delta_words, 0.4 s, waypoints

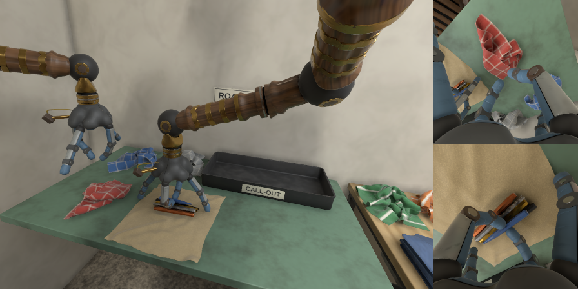R -124 464 620, 0 100 0, 20 0 98, 9, tips 0 -14 162, 121 0 175, 0 15 162, -121 0 175. L -393 327 676, 0 100 0, -100 0 8, 18, tips 0 19 179, 146 0 158, 0 -19 179, -143 0 160. Base. Camera 485, 2 36 93, 100 -6 0

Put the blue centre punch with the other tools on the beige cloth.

R right 0 open 8t500495500i503500499m500505500r497500499 L open 1t500499499i500500500m500500500r497500497 B500500500
